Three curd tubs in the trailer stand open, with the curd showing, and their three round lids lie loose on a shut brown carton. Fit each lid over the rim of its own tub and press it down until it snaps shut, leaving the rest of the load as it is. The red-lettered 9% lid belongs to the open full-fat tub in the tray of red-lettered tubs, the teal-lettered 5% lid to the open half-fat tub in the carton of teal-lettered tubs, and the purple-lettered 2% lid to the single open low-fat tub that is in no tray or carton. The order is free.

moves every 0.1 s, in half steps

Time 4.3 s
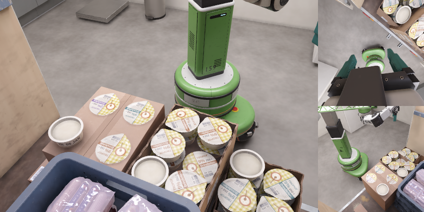C544 R609603411500600500406500467094e531564431

R500500500500500500460
R484504502500506498460
R460510503502514496460
R434518505502522492500
R412524504502530488500
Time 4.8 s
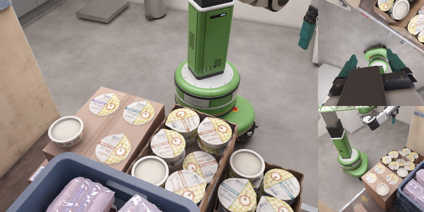C544 R598606411505600501402505478084e523568437

R400528506502534486460e418554593
R396528506502536486460
R398528506500536488460e438534615
R398528504500536488460e450526619
R396528506498536486460e460538615
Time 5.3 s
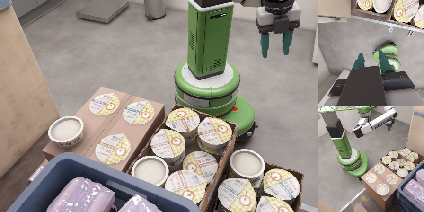C544 R571614413518598498402518512039e504580465

R396528506498536486460e466556605
R398528506496534488465e476556598
R398528504496534488500e484554592
R396528506496536488500e492550584
R396530506494536488500e499550578
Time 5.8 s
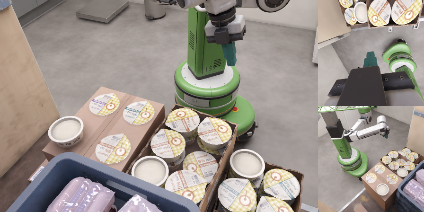C544 R542622414528595487415531542000e499595491

R396530506492536490500e503544576
R394528506492536490500
R394528506492536490500
R394530506490536490500
R394530506490536492500
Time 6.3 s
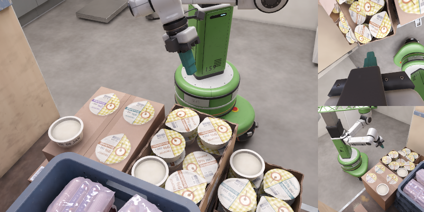C544 R514630416530590469436543564000e500607509

R392530506490536492500
R392530504488536492500
R392530506488536494500e512542520
R392530506488536494500
R392530504488534494500
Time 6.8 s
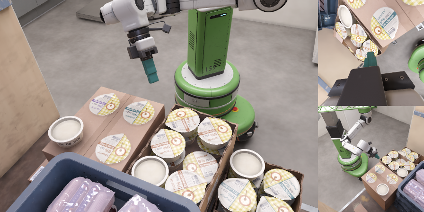C544 R485638417524584451464554576000e503618515

R392530504488536496500
R392528506486536498500
R390530506486536498500
R390530504486536498500
R392528504486536500500
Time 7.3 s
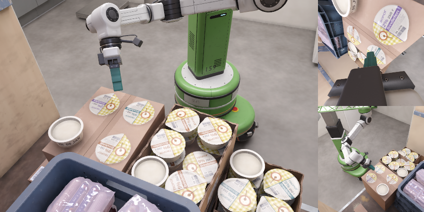C544 R455647419508576436491565576000e504624515

R396526504486536502500
R424528501488530502500
R460530499490524502500
R486522498494516502500
hold
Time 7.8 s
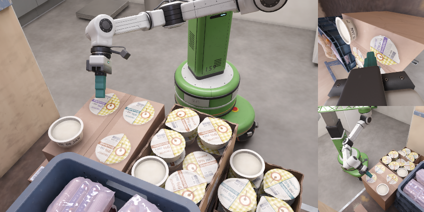C544 R441654419493571430507571570000e506630514

hold
hold
hold
R502518496
R504538494
R504546494
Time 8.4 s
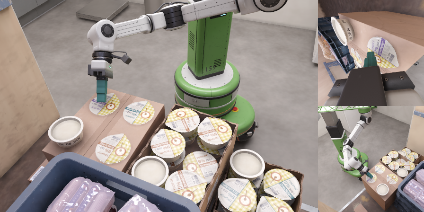C544 R442659418493571430507571570000e506632513

R502538496
R500524498
R502512502
R508510516
R517510532
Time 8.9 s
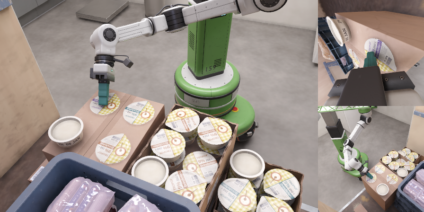C544 R443661420492570429506572569000e508635514

R525512550
R529514559
R525514554504500498500
R521514542
R514514524
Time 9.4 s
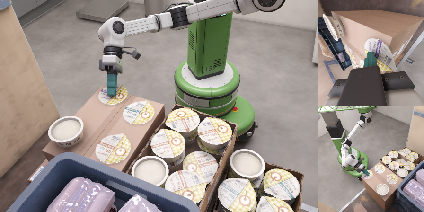C544 R448661431492569428507572569000e513639525

R508508512504500498540
R504488512496500498540
R506466522488500500540
R507458554482500502540
R513466582480498502540
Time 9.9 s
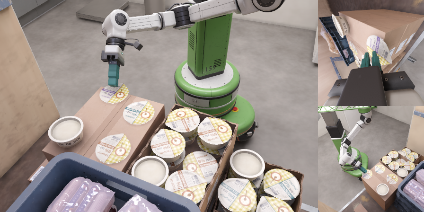C544 R449656437492563423507577563010e517642531

R511492582474498504540
R509512558468500503500
R503532530472500501500
R500536512480500502500
R500524502490500502500
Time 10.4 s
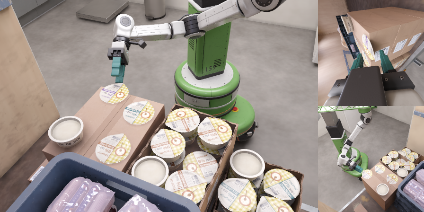C544 R451660451491543410505590542050e530656535

hold
hold
hold
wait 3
R500500488
R498502476
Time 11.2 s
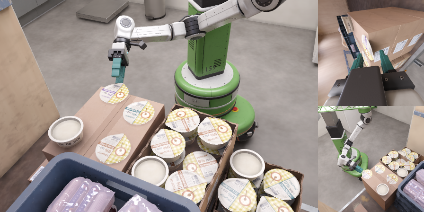C544 R451661451490542410504591542050e530657534

R497502470
R497500472
R496498476
R498496482500500500462
R498484486
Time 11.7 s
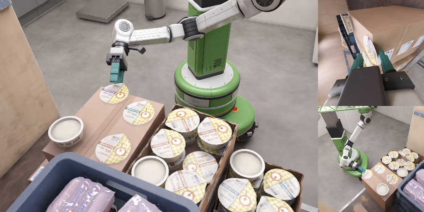C544 R450661443491542410504591542050e528657531

R498468484
R498462482
R498466484
R498480492
R500492498
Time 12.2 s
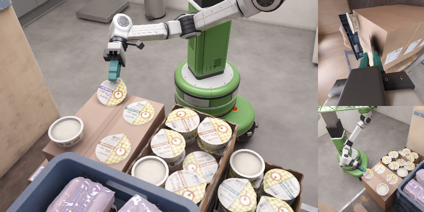C544 R450653439491542410504591542012e524653530

hold
R500500500500500500488
hold
hold
hold
hold
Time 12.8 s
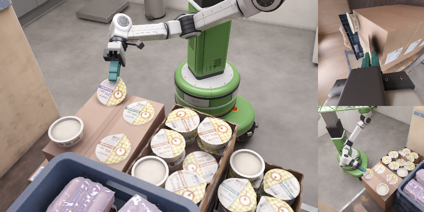C544 R450653439491542410504591542008e524653530

hold
hold
hold
R492476488500502500500
R483450472500504500500
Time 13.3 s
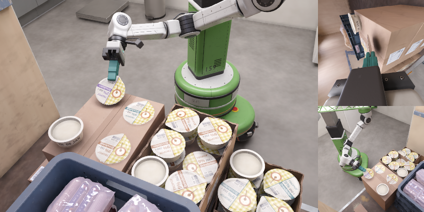C544 R449651438490542410505591542002e523652530

R471438449502510500500
R459440431502516500500
R449446417502522500500
R446458411502526500500
R448474407504530500500
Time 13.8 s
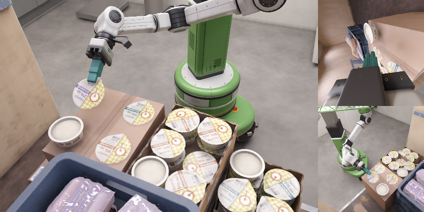C544 R437636417475545414513589543002e511639520

R450488403504530498500
R452494401502526498500
R454498407502518500500
R461498427502512500500
R473498452500508500500
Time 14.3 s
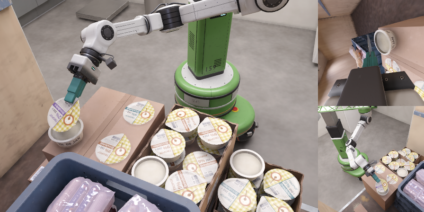C544 R425635394461547421521588542002e502627501

R486500478
R496502494
hold
R500500500
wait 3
R500516498
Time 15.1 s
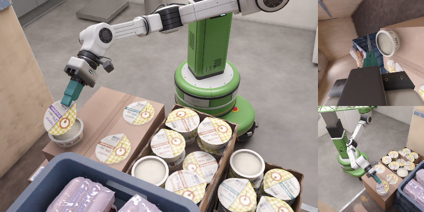C544 R424635392460547421522588542002e502626498

R498530498
R498532498
R500524498500500502540
R500514498500500500540
R500504500500500500540
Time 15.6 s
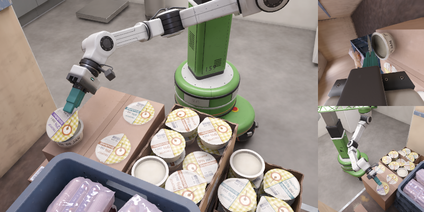C544 R424642391460547421521588542002e503630497

R500498502500500500540
R500500502500500500540
R500500500500500500540
R500500500500500500539
hold
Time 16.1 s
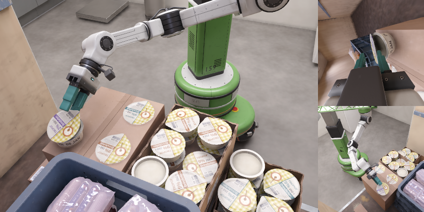C544 R424642392460547421521588542036e503630497

hold
hold
hold
hold
R502498502
R510500516
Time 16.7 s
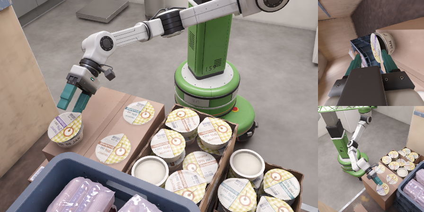C544 R424642392460547421521588542062e503630497

R515500528502500500500
R513488530508500496500
R510478518516502492460
R496484494524506486460
R483500468528508483460
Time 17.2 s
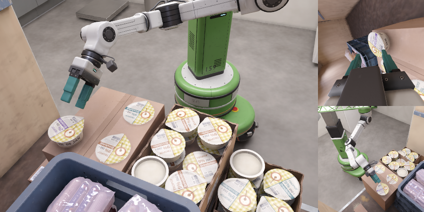C544 R426639396461557428527582550062e501623500

R473514452530508483500
R471518451530508485460
R477518458526506486460
R485514468520506488463
R492508484
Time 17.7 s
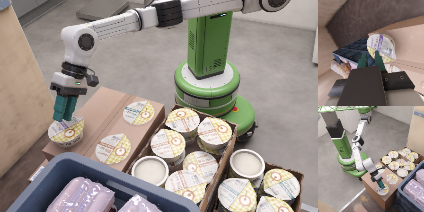C544 R420643385467578446541563566021e501607471

hold
hold
hold
hold
hold
hold
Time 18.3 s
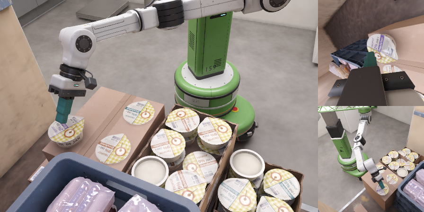C544 R420644384467579448542562567000e501606469

R498512500
R498524500
R500530498
R502528500
R500528500
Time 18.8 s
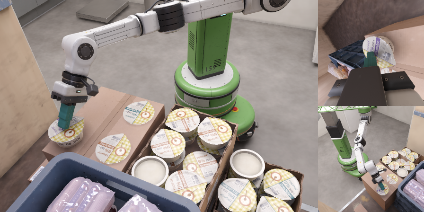C544 R420650384467579448541562567000e501609469

R500526500
R500526500
R502534500
R502534500
hold
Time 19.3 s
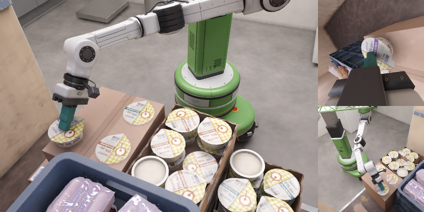C544 R419651384466577446541563566000e501611470

hold
R500502500
R504476502506504496500
R524460510504508496500
R548456521502512498500
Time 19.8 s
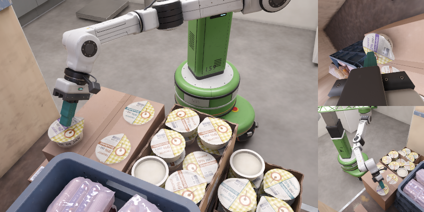C544 R423646386466579449545561565000e500609472

R561468531502514498500
R577484533502516498500
R591498540502520498500
R599504544502522498500
R603508548502522496500
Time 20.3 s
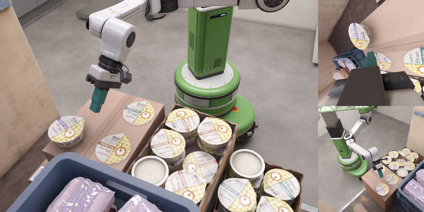C544 R443643394459580456555560558000e498605496

R603512548502522496500
R601516546502522496500
R597526544504522496500
R583536537504518498500
R550542523502512498500e502518514
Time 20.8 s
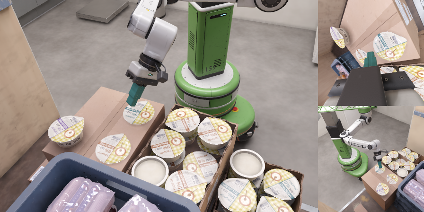C544 R468649406453582466566558548000e500602508

R518542508500506498500e502528502
R504526500
R502508500
hold
hold
hold
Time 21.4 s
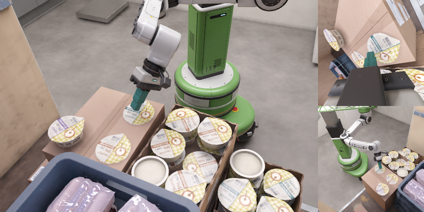C544 R470655407453582468568557546000e500606509

R500502500
R500516500
R500532500
R500538500
R500534500
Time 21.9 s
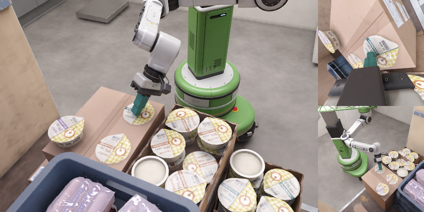C544 R470661407453582468568557546000e500609509

R500520500
R500512502
R502510516
R505510532
R509512550
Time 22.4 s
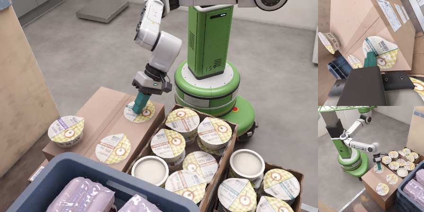C544 R471661409452581466567558546000e501610512

R509514558
R507514554
R505514542504502498500
R504514526
R502510514502502498540
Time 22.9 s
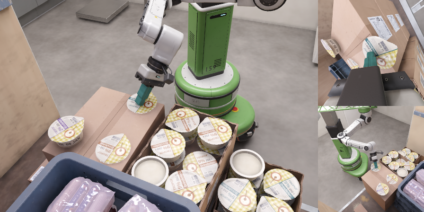C544 R472662419452581466567559545000e504610522

R506488512498502504540
R514468518496500512540
R541460533492500516540
R565470549490500516540e529502565
R563492547486500522537e535528565
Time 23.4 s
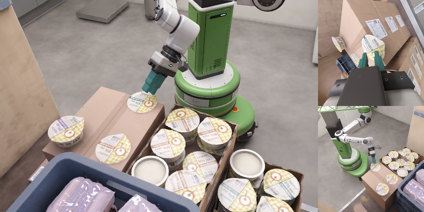C544 R482655428442572461559570540026e508609532

R545514535484500528500e537552555
R526528516484500524500e531558537
R510534506488500516500
R502524500
hold
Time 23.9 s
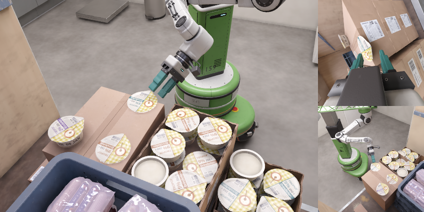C544 R487661431432557454548582532050e515621541

hold
hold
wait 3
R486502492
R470502481500500502500
R470500479
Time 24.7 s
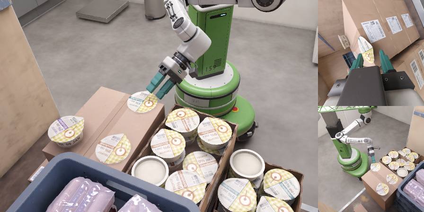C544 R484662429432557454547582533050e514621539

R476496484500500500462
R478484486
R478470486
R476460486
R476458484
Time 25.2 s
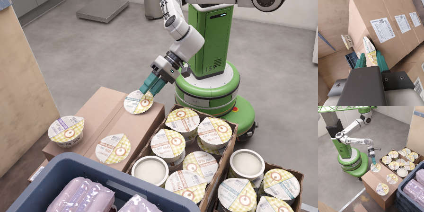C544 R478657426432558454548582533033e511616535

R478462484
R482468488
R490480494
R496492498
hold
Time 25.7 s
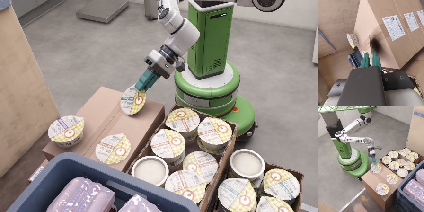C544 R474649422432558454548582533012e509612532

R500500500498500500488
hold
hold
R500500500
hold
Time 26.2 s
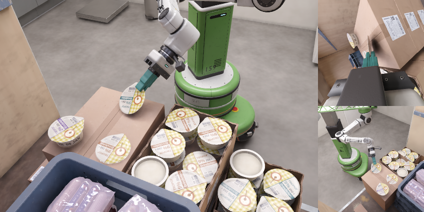C544 R474649422432557454548582532002e509612533

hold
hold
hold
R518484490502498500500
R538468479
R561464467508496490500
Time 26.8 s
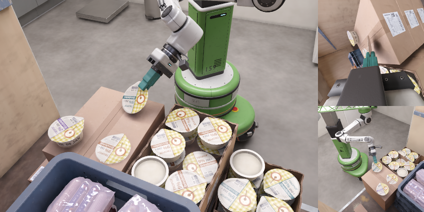C544 R476647421433558454547582533001e507610530

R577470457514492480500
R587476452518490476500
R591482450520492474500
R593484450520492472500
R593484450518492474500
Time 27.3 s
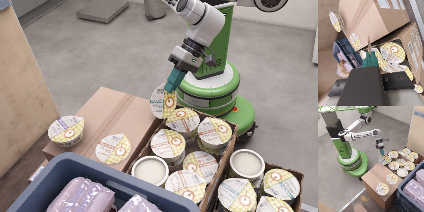C544 R501640408450577460560563549003e500599508

R591486450516492480500
R591490450512490486500
R593496450506490494500
R593500450500490500500
R593506450494490504500
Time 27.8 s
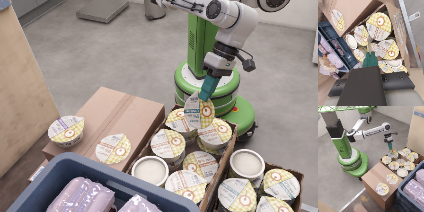C544 R526638394462585464561552559002e499593482

R591508452490492510500
R589512452484492516500
R589514452480490520500e528502398
R589516454476490520500e538512393
R589520454476490520500e550490389
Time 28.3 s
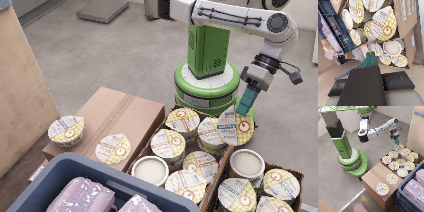C544 R550642381454572448547569555001e506593454

R579536457476492520500e560462391
R563556467478492520500e570456397
R532574483484494514500e555486425
R508584498490498508500e533512453
R496572504494500504500e523516468
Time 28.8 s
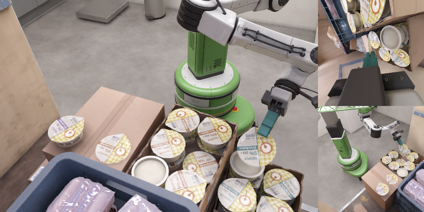C544 R563658375448555434534584543001e521588431

R496550504496500502500e516510478
R498524502e504506492
R498508502500500500500
hold
R500498500
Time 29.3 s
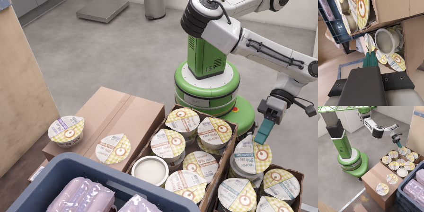C544 R562665375448553433533585542001e523590429

hold
hold
hold
R490512504
R482524506
R486528504
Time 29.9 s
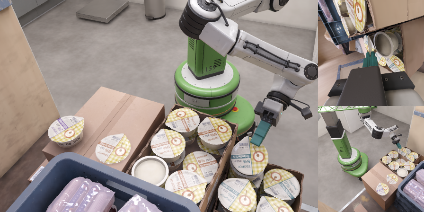C544 R560668376448553433533585542001e522591429

R496524502500500500540
R500516502500500500540
R500506502500500500540
R500500500500500500540
R500498500500500500540
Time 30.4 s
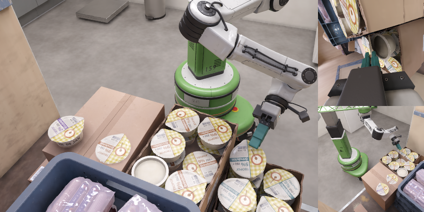C544 R560671376448553433533585542012e522594429

R500498500500500500540
R500498500500500500540
R500500500500500500536
hold
hold
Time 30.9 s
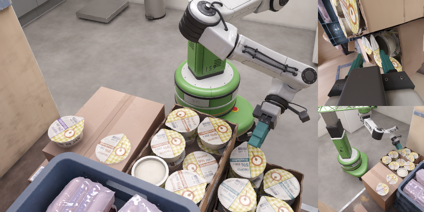C544 R560671376448553433533585542057e522594429

hold
hold
R502500502
R508506512
R516510520e516500482
R520500524504500498500e522476478
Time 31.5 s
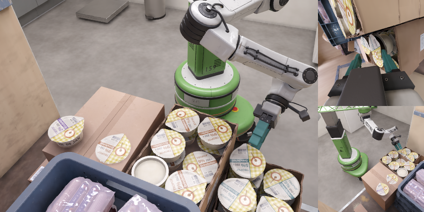C544 R562672378448553433533585542061e523595428

R518486522508500496460e510470492
R506478508514500488460e488462520
R492478490522500482460
R480492476526500478500
R475514468528500479460
